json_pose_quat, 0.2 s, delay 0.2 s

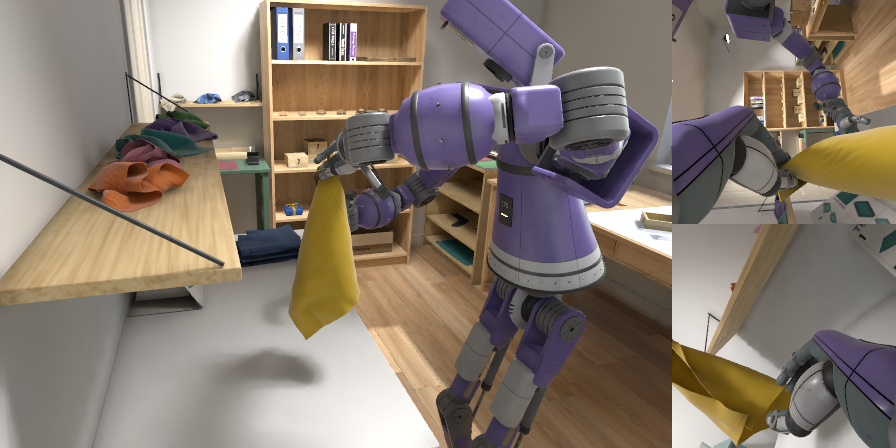R 451 -102 1030, 1 100 -4, 100 -1 0, 32, tips 15 23 124, 21 70 126, 4 70 126, -13 71 122. L 499 62 1245, 50 -68 -54, 71 68 -20, 0, tips 16 -39 125, 21 -52 126, 5 -43 123, -13 -47 121. Base. Camera 725 930 1460, -26 -91 -33, -96 27 2
{"right": {"position": [0.451, -0.102, 1.030], "rotation": [0.489, -0.511, -0.507, -0.493], "gripper": 0.032, "thumb": [0.015, 0.023, 0.124], "index": [0.021, 0.070, 0.126], "middle": [0.004, 0.070, 0.126], "ring": [-0.013, 0.071, 0.122]}, "left": {"position": [0.499, 0.062, 1.245], "rotation": [0.398, 0.299, 0.825, -0.267], "gripper": 0.000, "thumb": [0.016, -0.039, 0.125], "index": [0.021, -0.052, 0.126], "middle": [0.005, -0.043, 0.123], "ring": [-0.013, -0.047, 0.121]}, "base": [0.000, 0.000, 0.000]}

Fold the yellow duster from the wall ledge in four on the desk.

{"right": {"position": [0.452, -0.098, 1.031], "rotation": [0.489, -0.512, -0.502, -0.496]}, "left": {"position": [0.501, 0.062, 1.246], "rotation": [0.387, 0.338, 0.806, -0.293], "thumb": [0.020, -0.075, 0.106], "index": [0.019, -0.029, 0.115], "middle": [0.005, -0.037, 0.119], "ring": [-0.013, -0.048, 0.121]}}
